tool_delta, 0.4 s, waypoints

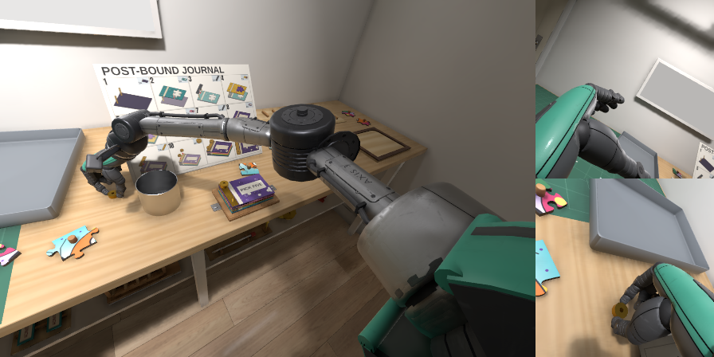R -333 424 379, 1 100 -1, -99 2 11, 9, tips 15 30 124, 15 65 125, 6 43 74, -10 40 66, -22 39 59. L -470 154 -114, 17 14 98, 89 41 -21, 96, tips 15 12 123, 21 -106 124, 4 -106 125, -13 -107 122, -28 -104 102. Base. Head -37 29. Camera 440, 10 64 76, 99 -15 0

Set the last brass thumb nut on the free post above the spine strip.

R500500500500500500491t501513496i502488496m500500495r500501496l501501497 L500500500 B500500500
